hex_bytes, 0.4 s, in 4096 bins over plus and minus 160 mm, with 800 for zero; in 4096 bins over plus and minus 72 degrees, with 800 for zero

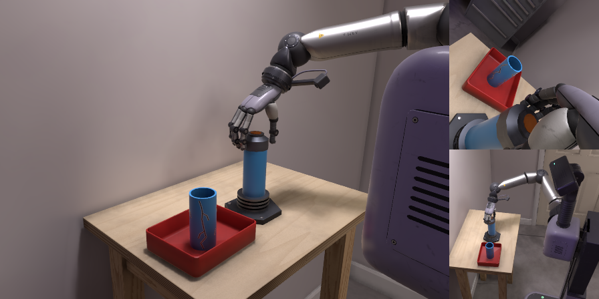R 69 221 732, 1 100 0, -85 1 -52, 63, tips 13 2 104, 18 77 106, 3 77 105, -11 77 102. Base. Camera 380, 0 31 95, 100 -1 0

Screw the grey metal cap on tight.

7EF7DB7FC7F880129838C800800800800800800800800800800800800800800800
